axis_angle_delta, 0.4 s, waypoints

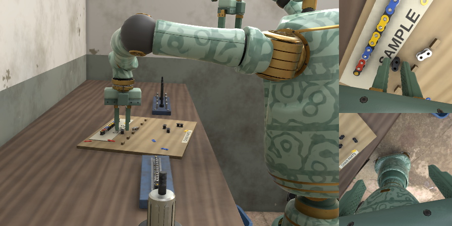R 395 -118 1171, 0 0 -100, 0 -100 0, 110. L 554 250 881, 1 0 -100, -71 -70 0, 20. Camera -229 1091 1205, 57 -79 -23, -81 -59 5

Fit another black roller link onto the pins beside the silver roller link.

right position: 0.0 0.0 0.0
left position: 0.0 0.0 -0.5
